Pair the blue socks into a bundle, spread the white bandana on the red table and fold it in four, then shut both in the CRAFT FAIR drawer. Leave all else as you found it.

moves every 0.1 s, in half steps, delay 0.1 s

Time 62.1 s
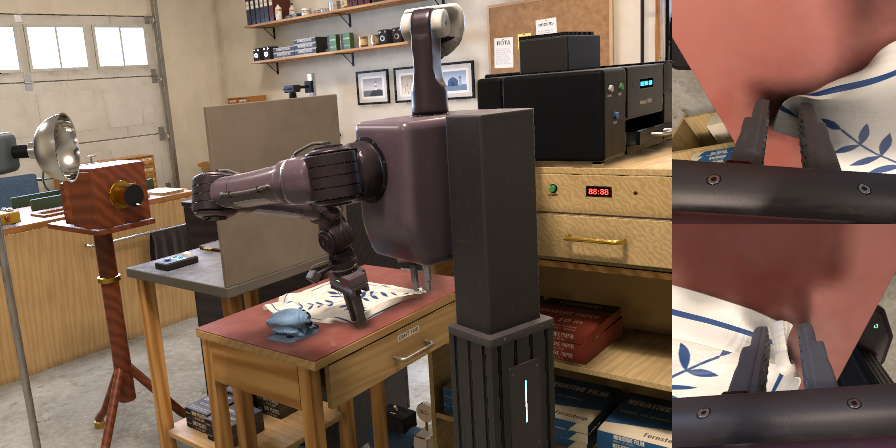C511 R548642709503599490593493463022e610539702 L502641655518598507452502588022e433551610

R539492479 L503492456
R539478484 L500478460
R527462492500500500518 L495462470500500500518
R498444511 L482446496
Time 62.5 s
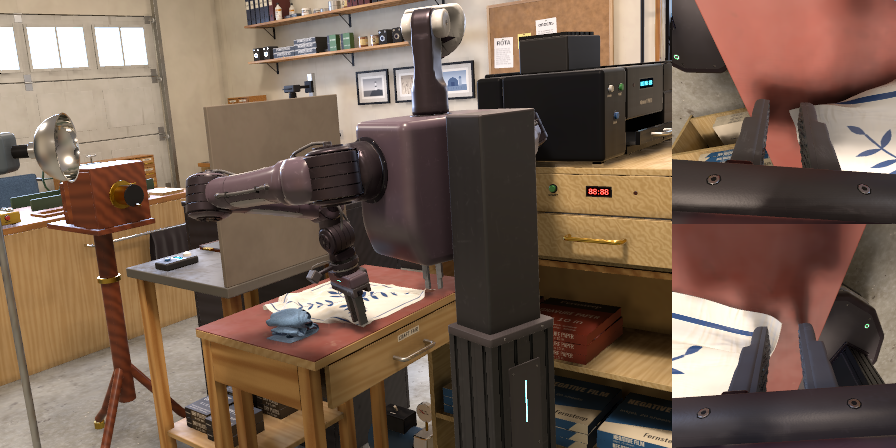C511 R556638706503600490593494463022e618539699 L503638647518598507452502588022e430551606

R470434528e474464509 L464436524500498500500
R444440546500508500500e445454518 L445440549500492500500
R425452559501518502500e431466521 L432454565500484500500
R416474568502530506500e426490520 L425474574501470502500
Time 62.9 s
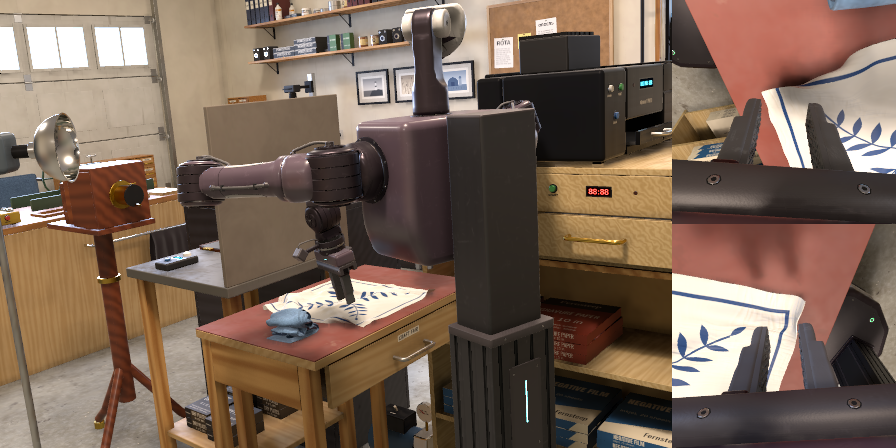C511 R548626714502600490591494459022e614532700 L494625654517598508449502586040e427543602

R415496571503538508500e426506518 L421496577501460504500
R423516564505536507500e423516515 L428516571501464504500
R435530555504528505500 L436530559501474502500
R453532540503516503500 L453534540501486502500e509506518
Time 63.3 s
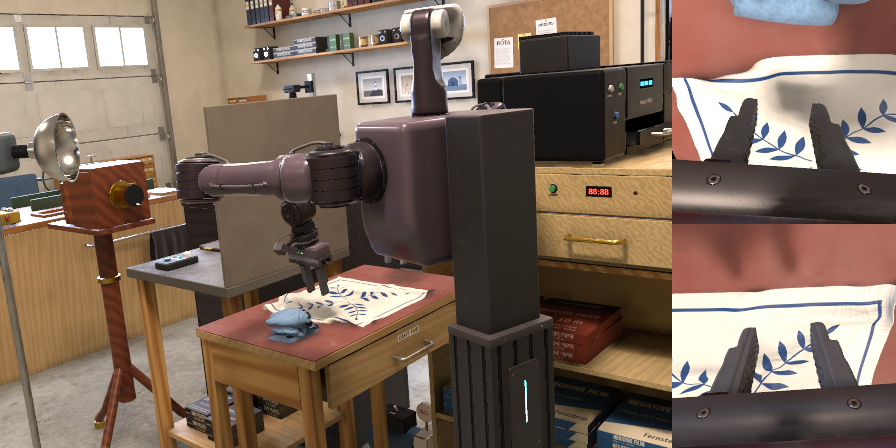C511 R529627729495600492578499437040e598532704 L477626671513598512428501570040e427542602

R472526523 L471528521e507506514
R490514508 L490512508
hold
L501498497
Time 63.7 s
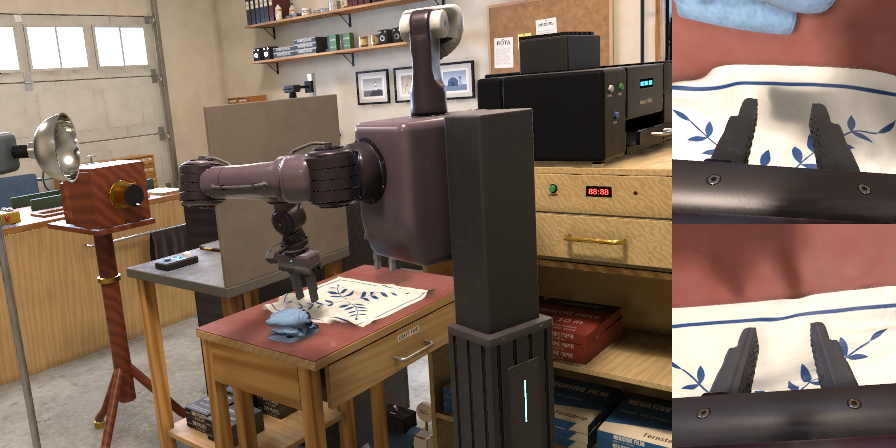C511 R524631734494600493575500434040e589535705 L471631675512598513426500567040e428543604

R501498497500500500500 L501500497500498500500
L499500498
hold
hold
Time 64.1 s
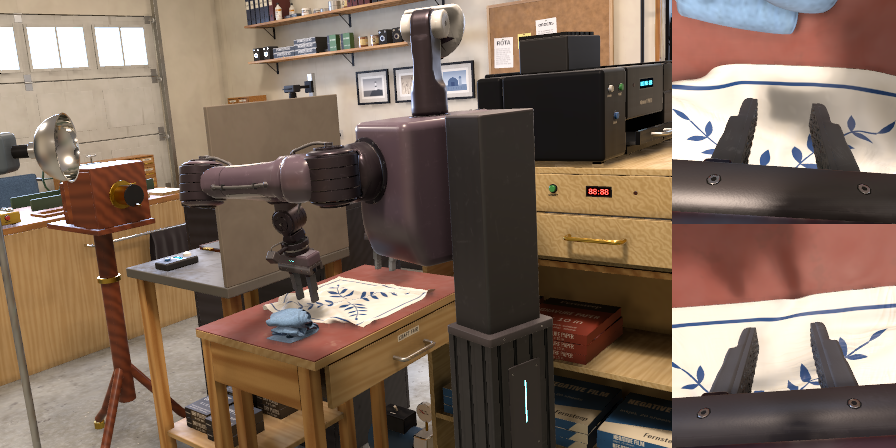C511 R524631734494600493575500434040e589535705 L471631675512598513425500566040e428543604

hold
R499498498
R498496501
hold
hold
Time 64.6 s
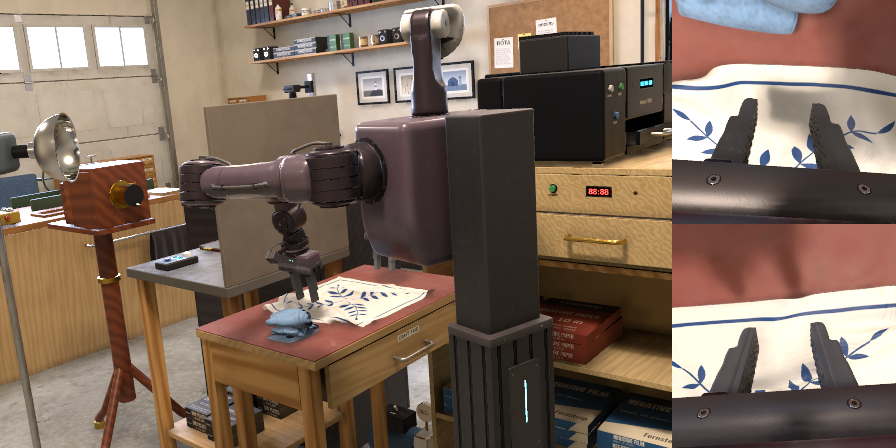C511 R524631734494600493575500434040e589535705 L471631675512598513425500566040e428543604

hold
L521500493503500497491
L546504486507500495500
L576510475510500492500
L603512467513500489500
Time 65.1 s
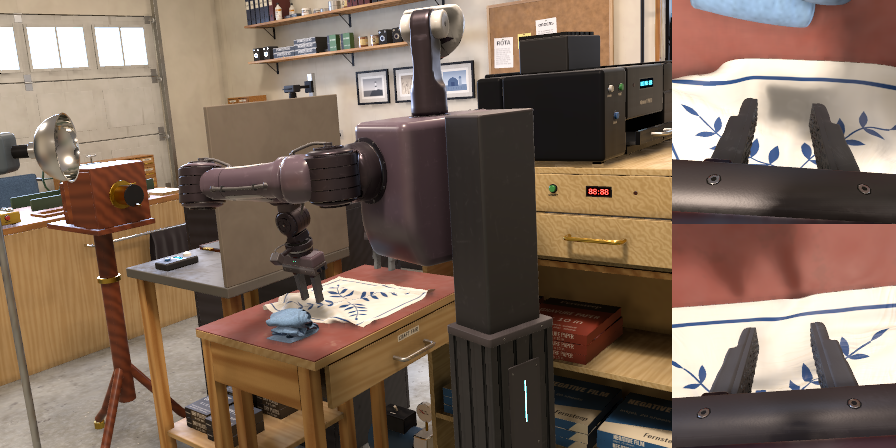C511 R524631734494600493575500434040e589535705 L476632674513598515425500566040e428545603

L614512463514500486500
L611512466514500486500e510530509
L584510474511502490500
L555506482506502494500
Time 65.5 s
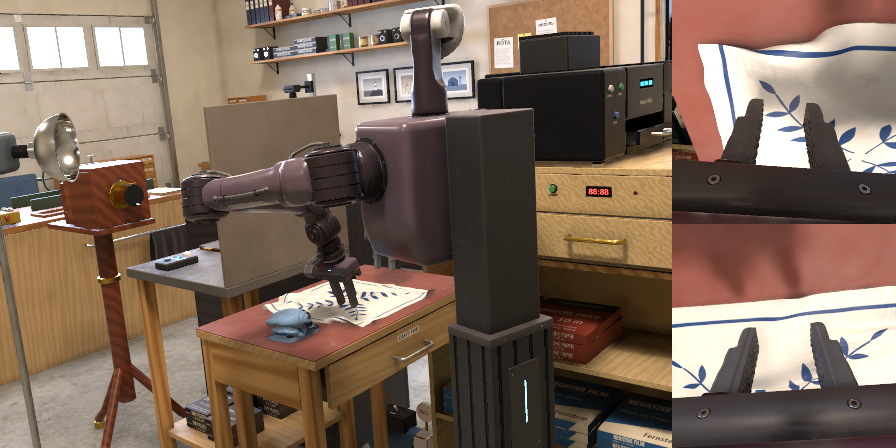C511 R524631734494600493575500434040e589535705 L499635667522594525425500566031e429551604

L528502488503500497500
hold
hold
hold
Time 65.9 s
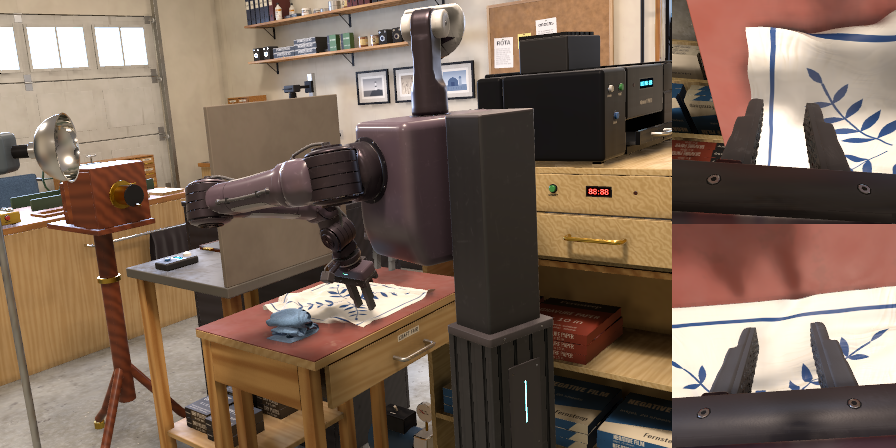C511 R524631734494600493575500434040e589535705 L507636665525593528425500567031e430554605

hold
hold
L497500499
hold
hold
